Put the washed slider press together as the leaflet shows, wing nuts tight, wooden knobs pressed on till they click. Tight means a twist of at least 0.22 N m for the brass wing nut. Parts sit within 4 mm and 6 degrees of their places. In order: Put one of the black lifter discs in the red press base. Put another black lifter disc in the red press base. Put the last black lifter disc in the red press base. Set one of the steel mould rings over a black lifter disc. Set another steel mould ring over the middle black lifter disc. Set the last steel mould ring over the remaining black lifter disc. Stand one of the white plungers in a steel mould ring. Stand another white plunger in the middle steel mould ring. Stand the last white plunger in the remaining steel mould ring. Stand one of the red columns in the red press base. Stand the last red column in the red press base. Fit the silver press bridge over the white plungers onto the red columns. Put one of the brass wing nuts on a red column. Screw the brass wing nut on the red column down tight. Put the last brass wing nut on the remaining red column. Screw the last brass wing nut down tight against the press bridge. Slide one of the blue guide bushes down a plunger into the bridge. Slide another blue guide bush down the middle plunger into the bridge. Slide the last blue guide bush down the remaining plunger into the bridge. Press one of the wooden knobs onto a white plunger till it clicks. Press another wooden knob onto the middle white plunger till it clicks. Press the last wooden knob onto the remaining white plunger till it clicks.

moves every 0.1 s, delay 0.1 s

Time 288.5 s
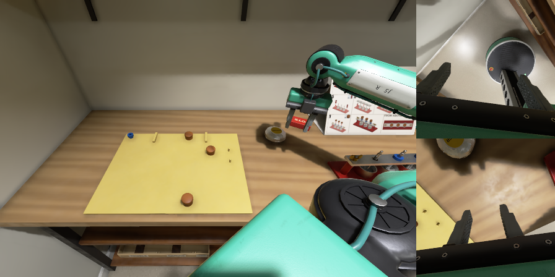C541 R573594365500600500593500462046e641554305 L386555235500600500580500560110e383507142 E463542

R447499509500493500500
R446499509500494500500
R446500509500494501500
R446501509500493501500
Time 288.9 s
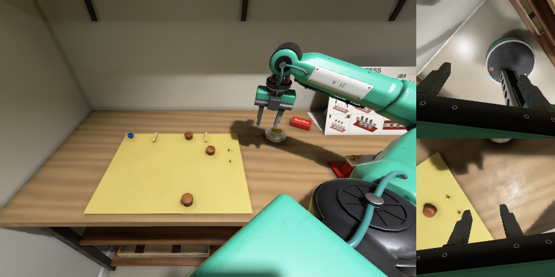C541 R550594370501600500596499472046e629558328 L386555235500600500580500560110e383507142 E463542

R447502509500493500500
R447502509501493500500
R447503509501493500500
R446504509500493501500e452508533
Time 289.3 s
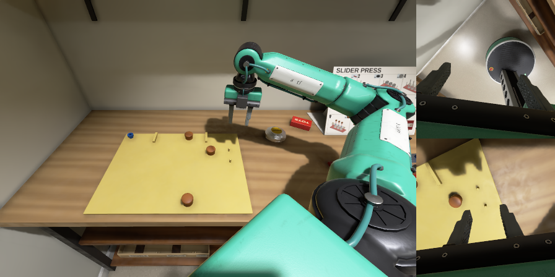C541 R526595375501600500598499482046e611565348 L386555234500600500580500560110e383507141 E463542

R447505509500493501500
R447505509501493500500
R447506509501494500500
R447507509501494501500
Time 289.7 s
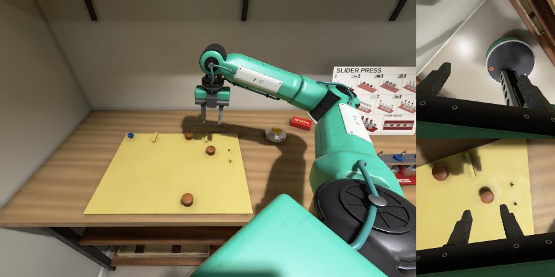C541 R503598379501600500600499492046e589568361 L386555234500600500580500560110e383507141 E463542

R448508509500494501500e452498515
R448508509500494500500e453493512
R448508510501494500500e452495509
R448509510501494501500
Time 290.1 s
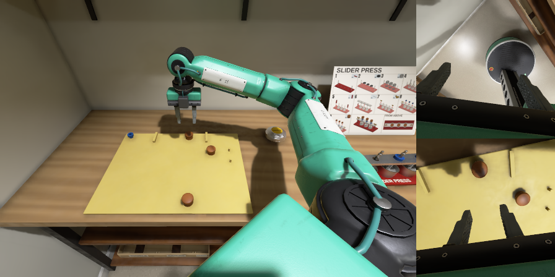C541 R479601384501600499600499501046e567568368 L387555234500600500580500560110e383507141 E463542

R449511510501495501500
R449512510501495501500
R449512510501495501500
R449512510501495501500
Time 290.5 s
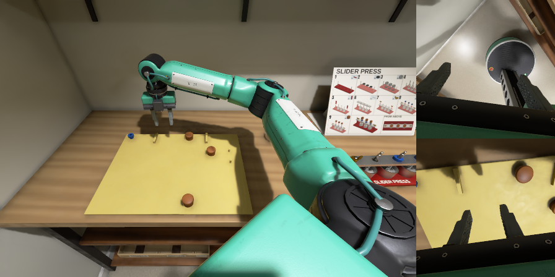C541 R456607388500600500600500510046e545569369 L387556234500600500580500560110e383508141 E463542

R450513510500496500500
R450513511501496500500
R451513510501496501500
R455514509501497501500
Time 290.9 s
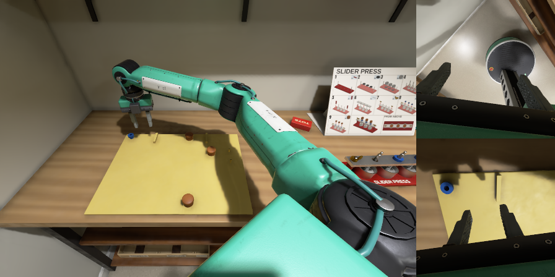C541 R433613393501600499599499517046e520569365 L387556234500600500580500560110e383508141 E463542

R463514508501498501500
R473514507501498501500
R484513505
R493509504
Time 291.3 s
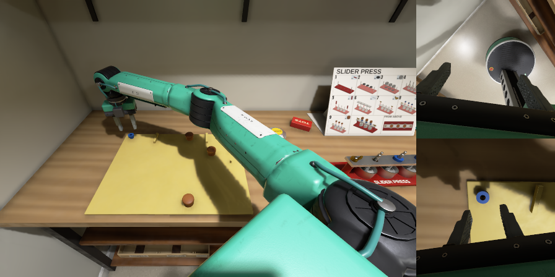C541 R416619396501600500598500521046e500569357 L387556234500600500580500560110e384508141 E463542

R499504502
R501501501
hold
hold
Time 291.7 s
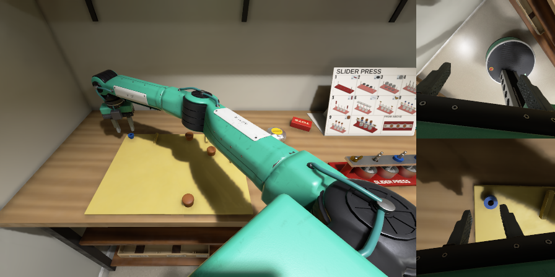C541 R413622397500600500598500521046e496569354 L387556234500600500580500560110e384508141 E463542

hold
hold
R503499499
R504499500
R504499500
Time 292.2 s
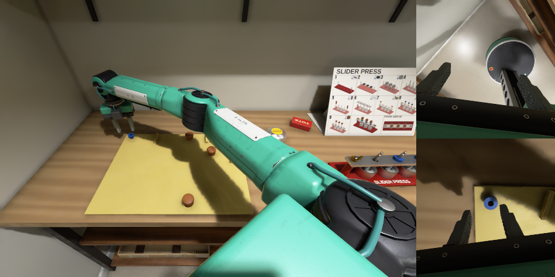C541 R413622397500600500598500521046e497569355 L387556234500600500580500560110e384508141 E463542

hold
hold
R504504500
R506510501
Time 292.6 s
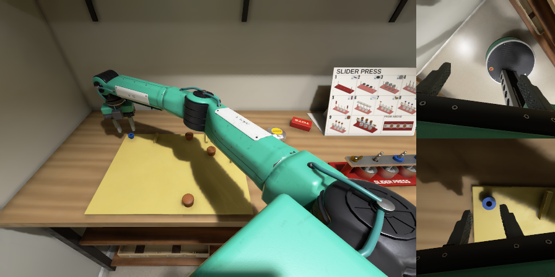C541 R414622397500600500598500521046e497570355 L387556234500600500580500560110e383508141 E463542

R506515501
R504516501
R503512500
R502506500
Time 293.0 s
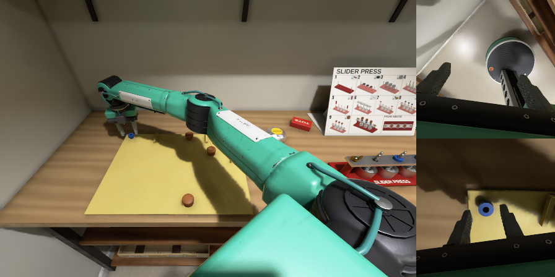C541 R416628398500600500598500521046e499573355 L387556234500600500580500560110e383508141 E463542

R502502500
hold
R501499499500500500468
hold
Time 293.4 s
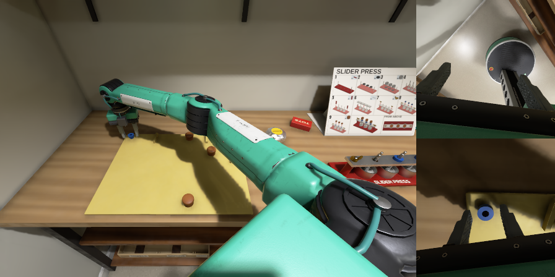C541 R416631398500600500598500521046e499574355 L387556234500600500580500560110e383508141 E463542

hold
hold
hold
hold
R503493499
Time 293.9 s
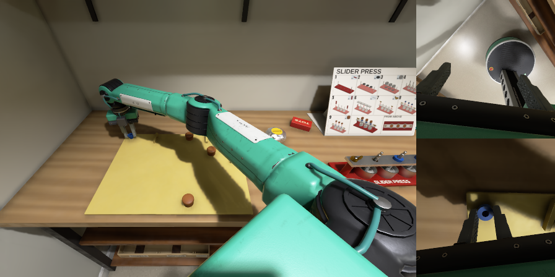C541 R416630398500600500598500521024e498574355 L387556234500600500580500560110e383508141 E463542

R506486499
R515478497
R526474495499501500500
R538475493499502500500
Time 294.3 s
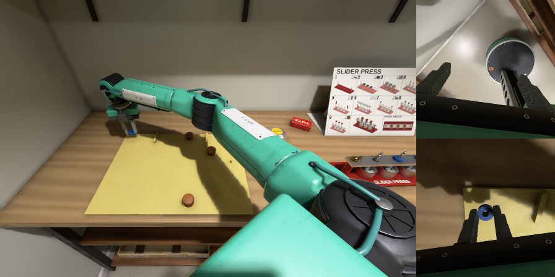C541 R420624397500600501598500520024e503572358 L387556234500600500580500560110e384508141 E463542

R546478491499503500500
R551480489499503500500
R552481489499503500500
R551482489500503500500
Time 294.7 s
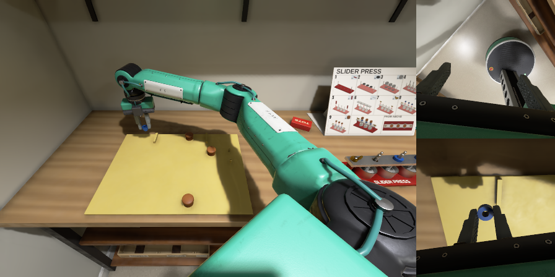C541 R439614393500600500599500517024e525570366 L387556234500600500580500560110e383508141 E463542

R551483489499504500500
R552484489499504499500
R552485490499504499500
R552485490499505500500
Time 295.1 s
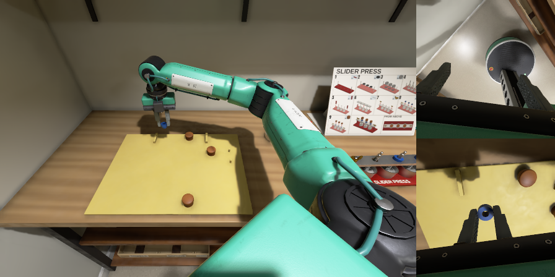C541 R461607388500600501599500511024e548569369 L387556234500600500580500560110e383508141 E463542

R552485489499505500500
R552486489500505500500
R552487489500505499500
R553488489499505499500
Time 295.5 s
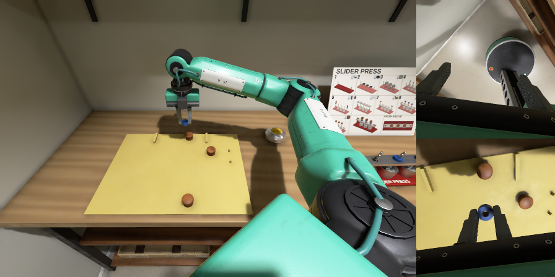C541 R483601384499600501600501503024e569567367 L387556234500600500580500560110e383508141 E463542

R553488489499505500500
R553489489499505500500
R553490488499505499500
R553491488500506499500
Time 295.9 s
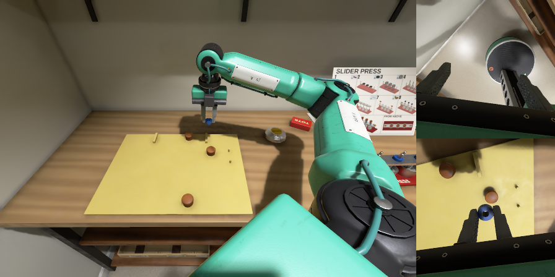C541 R506596379499600500600501496024e590565360 L387556234500600500580500560110e383508141 E463542

R552491489500506500500
R553492489499506500500
R553493489499506500500
R553493489500505500500
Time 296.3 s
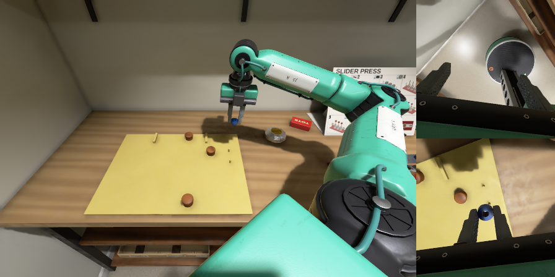C541 R529593374500600500599500487024e611563348 L386556234500600500580500560110e383508141 E463542

R553493489500505499500
R552494488500506499500
R552495488500506499500
R552496488500505500500e530495453
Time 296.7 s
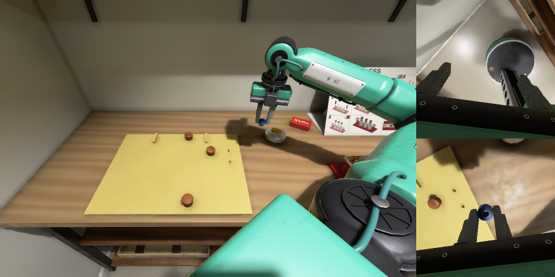C541 R551591369500600500598500479024e628559329 L386556234500600500580500560110e382508142 E463542

R553497489500505500500
R553498489500505500500
R552499488499505499500
R552499488499505499500
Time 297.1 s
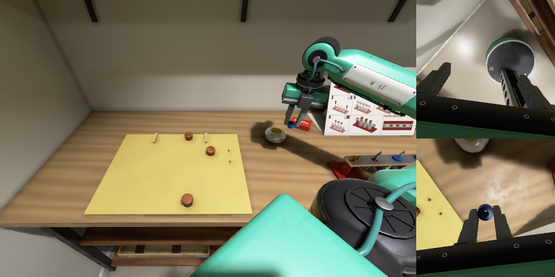C541 R574590365499600500596501471024e641557307 L386556235500600500580500560110e382508142 E463542

R552500489500505499500e513489451
R553500489501505500500e509488452
R553501488500505500500e507494455
R553502488500505499500e504500462
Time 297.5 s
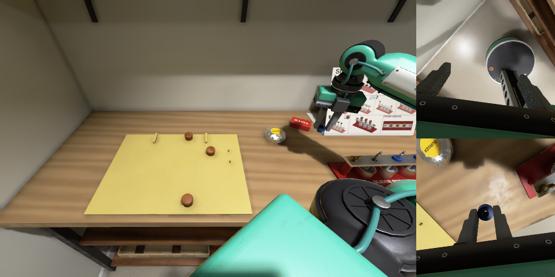C541 R597590360499600500593501464024e646553286 L386556235500600500580500560110e382508142 E463542

R552503489500504499500
R551503489500503499500
R550504489500503499500
R547504489500503499500
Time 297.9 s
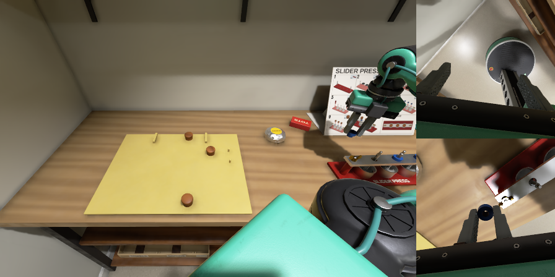C541 R620592355500600500591500459024e647552270 L386556235500600500580500560110e382507142 E463542

R543504490500503500500e499503481
R537505492e499504486
R530507493500502499500e500505488
R521507495
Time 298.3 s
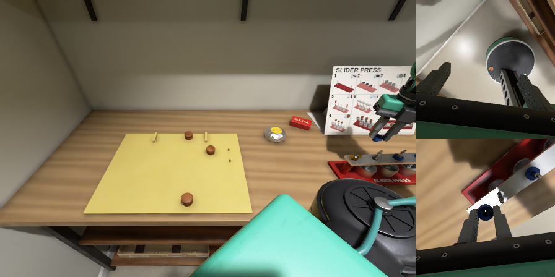C541 R638594351499600500590500456024e647553262 L386555235500600500580500560110e382507142 E463542

R513508497
R507506498
R503503498
hold
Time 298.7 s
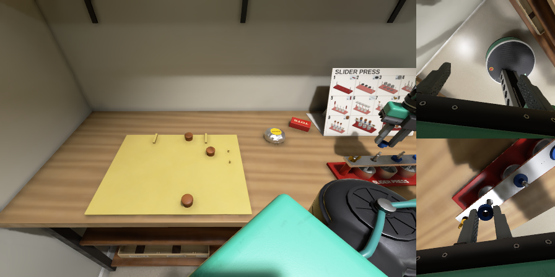C541 R643599350500600500589500455024e647555259 L386557235500600500580500560110e382508142 E463542

R500499499
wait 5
R498499499
hold
hold
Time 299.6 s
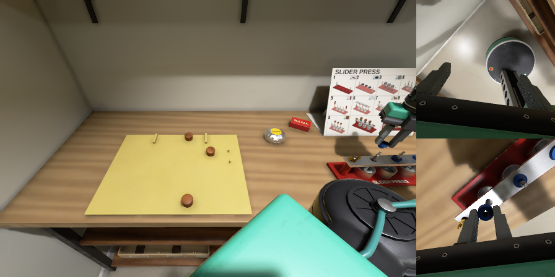C541 R643599350500600500589500455024e647555259 L386556235500600500580500560110e382508142 E463542

hold
R499502493
R499505489
R499507491
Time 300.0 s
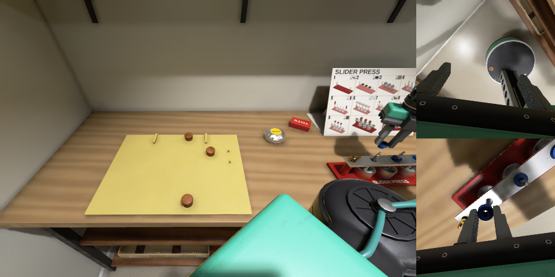C541 R643599349500600500589500455024e647555258 L386556235500600500580500560110e382508142 E463542

R500508495
R500510498
R501511500
R501513500
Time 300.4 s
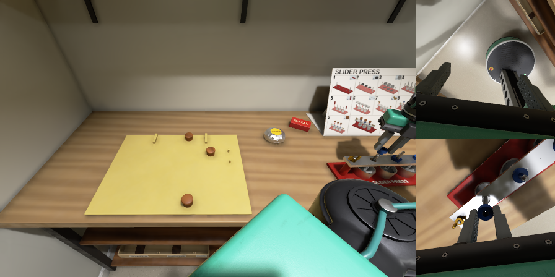C541 R643603347500600500589500455024e647556255 L386557235500600500580500560110e382508142 E463542

R501515499e500507498
R500514499e500507498
R500511500e500505499
R500508500e501504499
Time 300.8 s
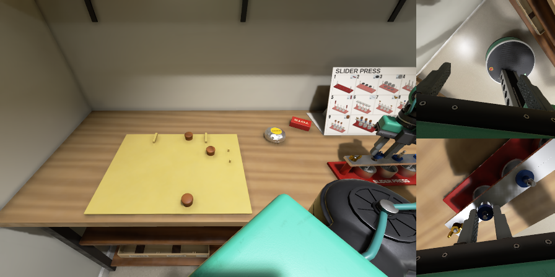C541 R643608347500600500589500455024e647557255 L386555235500600500580500560110e382507142 E463542

R500506499
R500506499
R500506499
R500503500
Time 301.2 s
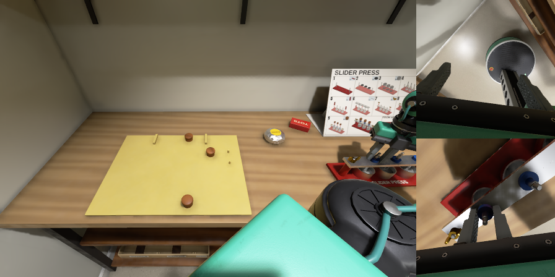C541 R643614347500600499589500455024e647560255 L386557235500600500580500560110e382508142 E463542

hold
hold
hold
R500501500501500500511
hold
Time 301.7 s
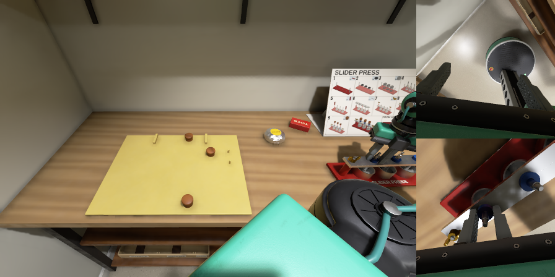C541 R643615347500600500589500455024e647560255 L386557235500600500580500560110e382508142 E463542

R500500499
hold
R499495499
R499490499
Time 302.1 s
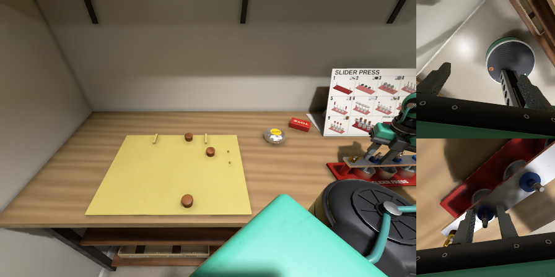C541 R643615347500600500589500455035e647561255 L386557235500600500580500560110e382508142 E463542

R497480500
R494469501e500491503
R485468502499499500500e501494507
R474477504500498500500e501495511
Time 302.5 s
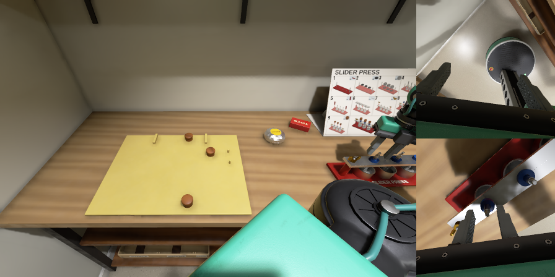C541 R642606347500600501589500455035e647557255 L386557235500600500580500561110e382508142 E463542

R463488507500496501512e502497512
R454498508500495501500e502500517
R448502509500494500515e502500522
R447503510500493500500e502500526
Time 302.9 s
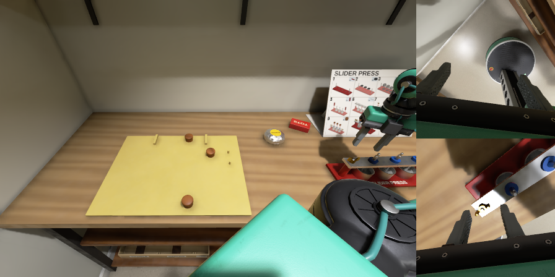C541 R626601350500600500591500459047e647557261 L386558235500600500580500560110e382508142 E463542

R447503510500493500500e501499531
R447504509500492501500e499499535
R448503509500492501500e498503538
R448503509500492501500
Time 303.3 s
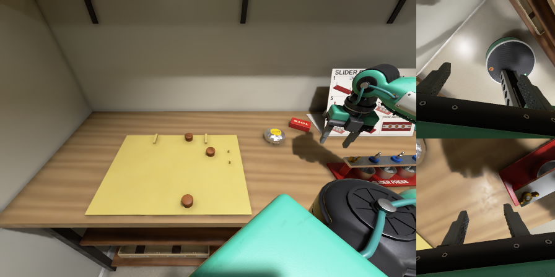C541 R603602355500600500595500470058e648556274 L386557235500600500580500560110e382508142 E463542

R448503509500491500500
R448503509500491500500
R447504509500491501500
R447504509500490501500
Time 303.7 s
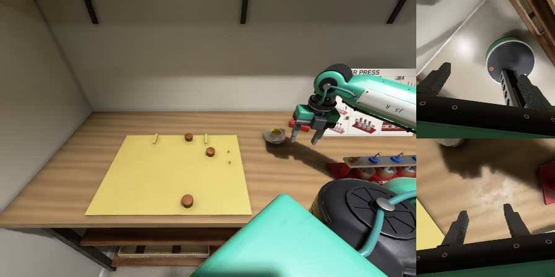C541 R580604359501600500598499483058e645556294 L386557235500600500580500560110e382508142 E463542

R448505509500490501500
R449506508500491501500
R449507508501492500500
R449508509501492500500
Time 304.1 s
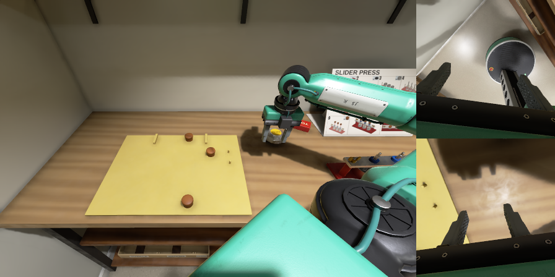C541 R557607364500600499600500497058e636558317 L386557235500600500580500560110e382508142 E463542

R449510509500492501500
R449511508500492501500
R449511508500493500500
R450512508500493500500e458509540
